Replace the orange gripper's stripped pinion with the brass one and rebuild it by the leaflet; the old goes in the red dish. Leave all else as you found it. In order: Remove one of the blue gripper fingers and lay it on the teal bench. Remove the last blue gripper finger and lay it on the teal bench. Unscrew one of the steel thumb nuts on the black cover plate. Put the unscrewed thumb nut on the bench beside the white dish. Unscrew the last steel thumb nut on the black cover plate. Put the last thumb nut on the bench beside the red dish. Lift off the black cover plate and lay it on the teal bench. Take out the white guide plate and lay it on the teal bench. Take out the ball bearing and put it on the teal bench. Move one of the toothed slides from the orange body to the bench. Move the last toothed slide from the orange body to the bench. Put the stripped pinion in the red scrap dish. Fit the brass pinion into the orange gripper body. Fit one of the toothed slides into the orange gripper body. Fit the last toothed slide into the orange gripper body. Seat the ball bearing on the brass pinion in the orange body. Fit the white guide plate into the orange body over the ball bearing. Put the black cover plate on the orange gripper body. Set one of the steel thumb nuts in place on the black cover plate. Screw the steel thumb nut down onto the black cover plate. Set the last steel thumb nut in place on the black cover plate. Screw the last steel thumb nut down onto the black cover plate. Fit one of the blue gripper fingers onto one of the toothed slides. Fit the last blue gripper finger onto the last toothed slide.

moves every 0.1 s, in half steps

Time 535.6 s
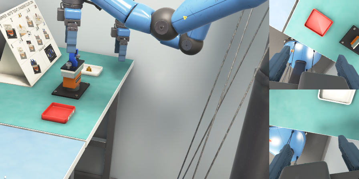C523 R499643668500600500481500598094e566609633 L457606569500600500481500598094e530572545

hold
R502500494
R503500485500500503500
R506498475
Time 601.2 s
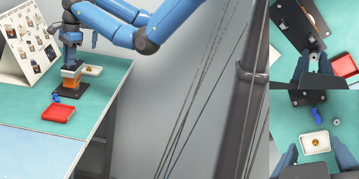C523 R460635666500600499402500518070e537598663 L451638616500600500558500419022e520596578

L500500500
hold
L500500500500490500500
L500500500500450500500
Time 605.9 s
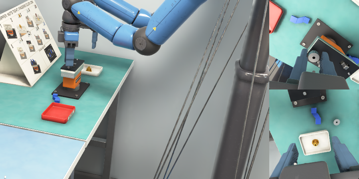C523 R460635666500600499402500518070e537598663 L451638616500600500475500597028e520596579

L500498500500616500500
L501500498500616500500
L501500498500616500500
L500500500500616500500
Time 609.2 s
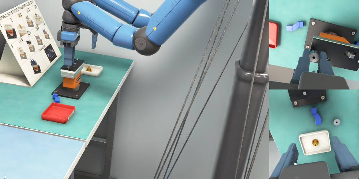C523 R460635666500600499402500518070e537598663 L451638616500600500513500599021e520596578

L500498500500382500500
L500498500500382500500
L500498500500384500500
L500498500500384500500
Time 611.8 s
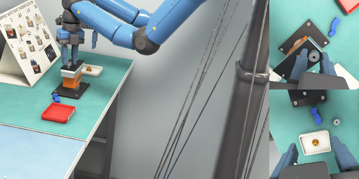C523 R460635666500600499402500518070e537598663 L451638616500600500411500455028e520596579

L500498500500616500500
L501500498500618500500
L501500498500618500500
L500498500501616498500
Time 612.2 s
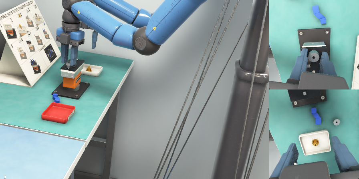C523 R460635666500600499402500518070e537598663 L451638616500600500414500551028e520596579

L500498500501616498500
L500500500500618500500
L502500501500618500500
L502500501500616500500
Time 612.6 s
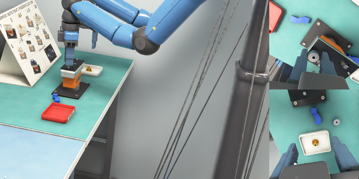C523 R460635666500600499402500518070e537598663 L451638616500600500476500597028e520596579

L500498500500616500500
L501498498500616500500
L500500500500616500500
L500500500500618500500
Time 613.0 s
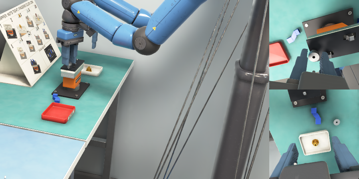C523 R460635666500600499402500518070e537598663 L451638616500600500568500573028e520596579

L500498500500618500500
L500500500500616500500
L500500500500616500500
L500498500500616500500
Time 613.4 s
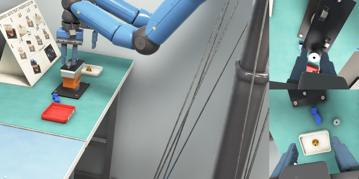C523 R460635666500600499402500518070e537598663 L451638616500600500600500503028e520596579

L501498498500618500500
L503500500500618500500
L502500501500590500500
L500500500502542501500
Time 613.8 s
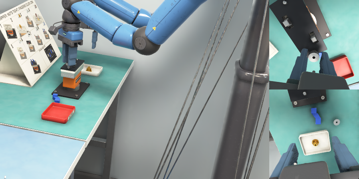C523 R460635666500600499402500518070e537598663 L451638616500600500562500422028e520596579

hold
L500500500500500500500
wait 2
L500498500500500500473
hold
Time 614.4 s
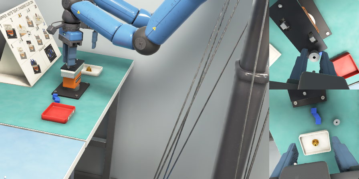C523 R460635666500600499402500518070e537598663 L451638616500600500559500419028e520596579

hold
hold
L500500500
hold
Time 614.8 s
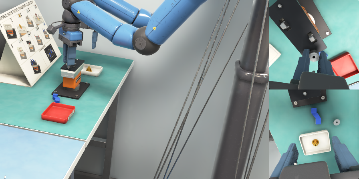C523 R461635666500600499402500518070e537598663 L451638616500600500559500419021e520596579

L500500500500474500500
L500500500500426500500
L500500500500394500500
L500500500500384500500
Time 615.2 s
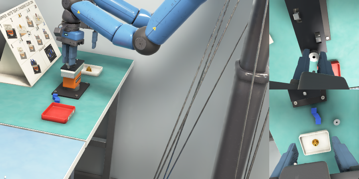C523 R461635666500600499402500518070e537598663 L451638616500600500589500455021e520596579

L500500500500382500500
L500500500500382500500
L500500500500384500500
L500500500500384500500
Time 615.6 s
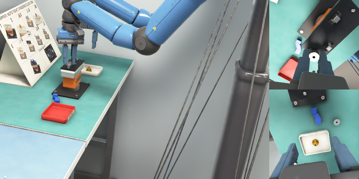C523 R461635666500600499402500518070e537598663 L451638616500600500591500542021e520596579

L500500500500382500500
L500500500500382500500
L500500500500384500500
L500500500500384500500
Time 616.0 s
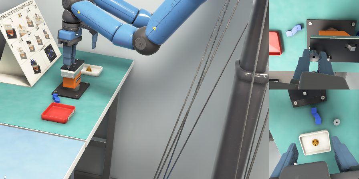C523 R460635666500600499402500518070e537598663 L451638616500600500524500597021e520596579

L500500500500382500500
L500500500500382500500
L500500500500384500500
L500500500500384500500
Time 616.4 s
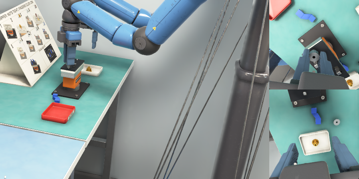C523 R460635666500600499402500518070e537598663 L451638616500600500448500586021e520596579

L500500500500382500500
L500500500500382500500
L500498500500384500500
L500498500500384500500
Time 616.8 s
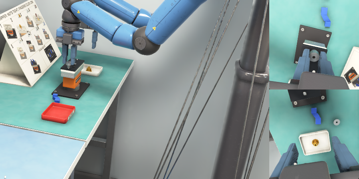C523 R460635666500600499402500518070e537598663 L451638616500600500400500502021e520596579

L500496500500382500500
L500494500500382500500
L500496500500410500500
L500498500500458500500
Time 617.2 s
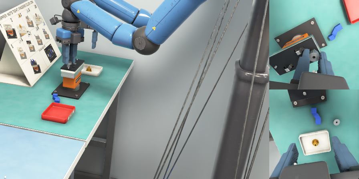C523 R460635666500600499402500518070e537598663 L451637616500600500430501428021e519596579

hold
hold
R499498487 L502496501
R496496471 L500492497500502500500
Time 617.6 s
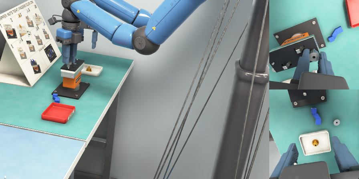C523 R460635665500600499402500518070e537598663 L451637616500600500434501425021e519596579

R490496444 L489490480500512500500
R484498421 L477494460500526500500
R481498404 L464512440500546500500
R479498397 L454534426500564500500
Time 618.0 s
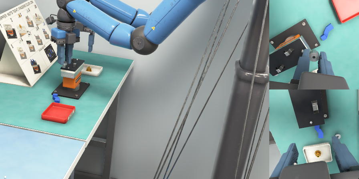C523 R457635649500600500402500518070e534597657 L446636608500600500420500441021e517595576

R480504403 L452548422500574500500
R483508415500500500500 L455552425500578503500
R490512442 L457556429500580503500
R496512468 L458558431499578502500
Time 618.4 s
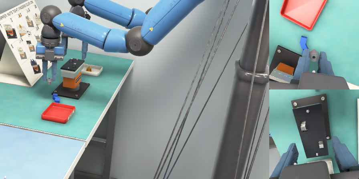C523 R454636631500600500402500518070e530593649 L436648591501600500400501495021e513594569

R499508487 L460560438499570502500
L467562446499558502500
L477550462500540500500
L488534482500524500500
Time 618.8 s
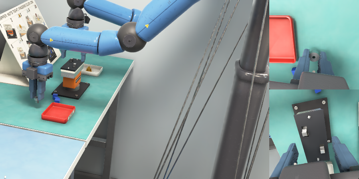C523 R454637629500600500402500518070e530593649 L429661580501600500407501538021e506590565

L496516495
hold
L502498501
hold
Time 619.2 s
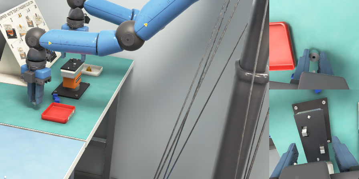C523 R454637629500600500402500518070e530593649 L428663579500600500409500542021e506589565

R500502500 L500500500
R500516500 L500508500
R501528498 L500514500
R503528500 L500512500
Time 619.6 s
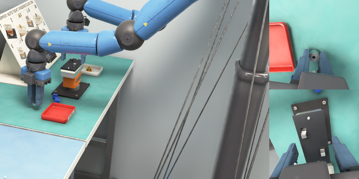C523 R454641629500600500402500518070e530593649 L428665579501600500409501542021e505589565

R502520501 L500506500
R502510501 L502504501
hold
hold
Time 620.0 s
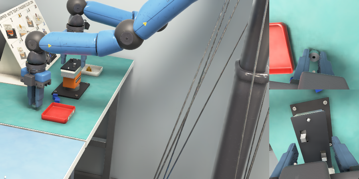C523 R454644629500600500402500518070e531594649 L428666579500600500409501542021e505588565

hold
hold
hold
L501500498
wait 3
R500500500500500500460 L500500500500502500512
R500500500500500500460
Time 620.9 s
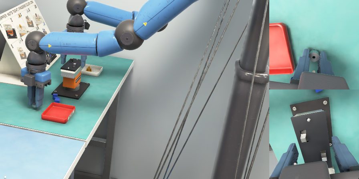C523 R454644629500600500402500518067e531594649 L428666579500600500409500542021e505589565

R500500500500500500460
R500498500500500500460 L500500500
R500500500500500500490
R500500500500500500490
R500486500500500500490 L500496500
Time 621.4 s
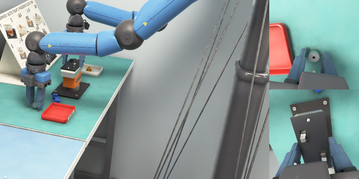C523 R454643629500600500402500518057e531593649 L428667579500600500409500542033e505589565

R500464500 L500490500
R511452508 L503474502500510500500
R530454523 L506452509500530500500
R550468540500500503500 L512436521500552500500
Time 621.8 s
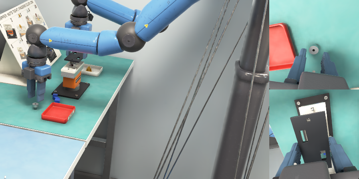C523 R458634633499600500402499518057e533595650 L429659580500600500417500556033e507590565

R565486553500500507500 L519432535500572500500
R576508563 L526436547500582500500
R576526565 L528446554500586500500
R571542559500500497500 L530456555500588500500
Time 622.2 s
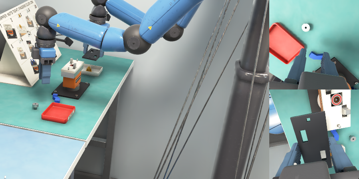C523 R474637646497600499402497518057e549604657 L434646591499600500466500594033e511593569

R564556552502500494500 L529462557500590497500
R554570545502500494500 L530468558500590497500
R544582538 L529472559500590500500
R532584527 L531476561500590500500
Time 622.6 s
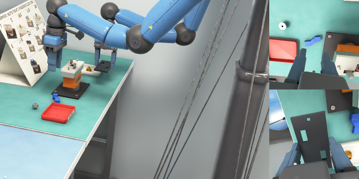C523 R485654656500600499402500518057e562608660 L441639604500600500534500594033e514594574

R520580517 L533478564500588500500
R511566508 L534480567500588500500
R506544502 L535486568501586498500
R502524501 L535492568501580498500
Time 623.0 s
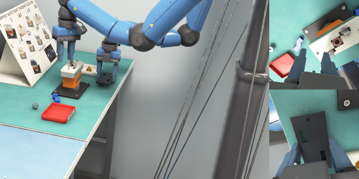C523 R487666658500600500402500518057e567609661 L447635617500600500581500559033e516593580

L535500568500572500500
L530508555500556500500
L519514535500536500500
R501498498 L509512516500518500500
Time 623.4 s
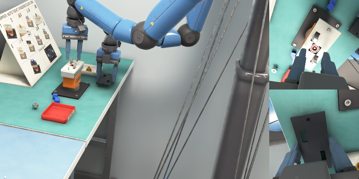C523 R487667658500600500402500518057e567609661 L454637629500600500598500518033e519593585

L502506504
hold
hold
hold
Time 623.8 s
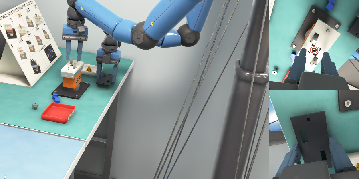C523 R487667658500600500402500518057e567609661 L454638629500600500599500517033e519593585

R500506500
R500514500
R500514500
R500508500
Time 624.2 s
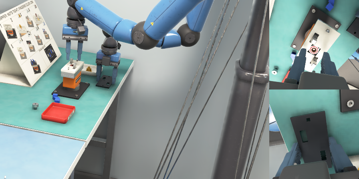C523 R487670658500600500402500518057e567609661 L454638629500600500599500517033e519593585

R500504500
hold
hold
R502498501500500500510
hold
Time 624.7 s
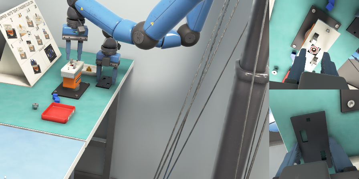C523 R487670658500600500402500518057e567609661 L454638629500600500599500517033e519593585

hold
hold
hold
hold
L500498500
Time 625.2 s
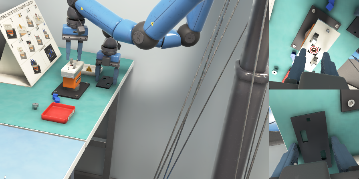C523 R487670658500600500402500518067e567609661 L454638629500600500599500517033e519593585

R500494500 L500492500
R498482499 L501488496
R498460496 L496492475
R495438494 L490496452
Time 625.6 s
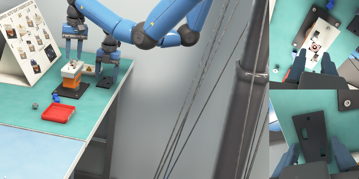C523 R487666658500600500402500518067e567609661 L453636627500600500599500517033e519593584

R486420488 L488498430
R476410478 L485498414
R464412468 L482498407
R453422460 L482498410
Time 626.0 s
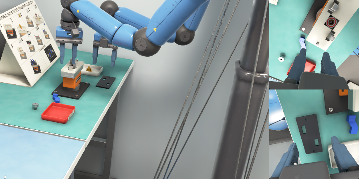C523 R482647653499600500402499518067e559607660 L450636609500600500599500517033e520597576

R441434452499500502500 L484498418
R431446445499500504500 L485496431
R427462440500500500500 L491498450
R427476440501500496500 L496500471
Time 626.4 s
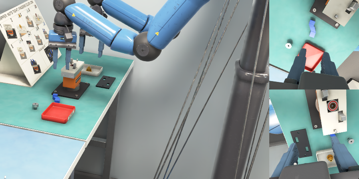C523 R467635641498600500402499518067e543601655 L447635594500600500599500517033e520598569

R431492442 L499500487
R441508449
R461518468
R481520485
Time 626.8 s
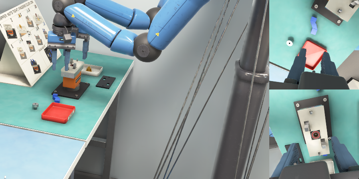C523 R454636630500600501402500518067e530593649 L447635592500600500599500517033e520598569

R496514495
hold
hold
hold
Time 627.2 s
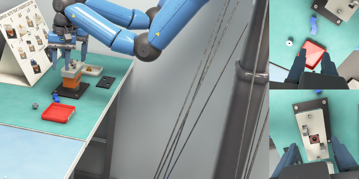C523 R454638629500600500402500518067e530593649 L447635593500600500599500517033e520598569

R500514500
R500528500
R500530500
R502526501
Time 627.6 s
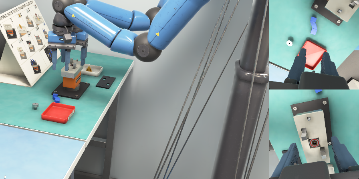C523 R454642629500600500402500518067e531593649 L447635593500600500599500517033e520598569

R502520501
R500512500
R500506500
hold
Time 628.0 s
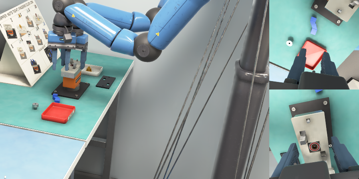C523 R454645629500600500402500518067e531594649 L447635593500600500599500517033e520598569

hold
hold
R500498500500498500460
R500498500500498500460
R500498500500500500460
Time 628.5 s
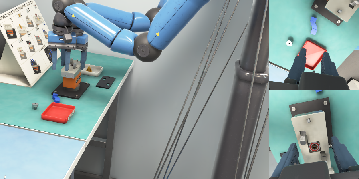C523 R454645629500600500402500517067e531594649 L447635593500600500599500517033e520598569

hold
R501500498500500500460
R503500500500500500490
R502494501500500500490
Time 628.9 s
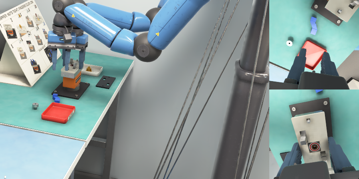C523 R454645629500600500402500518054e531594649 L447635593500600500599500517033e520598569

R502484501500500500490
R500470500
R501458498
R505454513 L503498507
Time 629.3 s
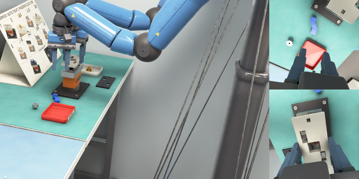C523 R454638630499600500402499518054e531593649 L447635593500600500599500517033e520598569

R511458537 L505498518
R517472566 L509496540
R525490590 L514496568
R528506603 L516498589
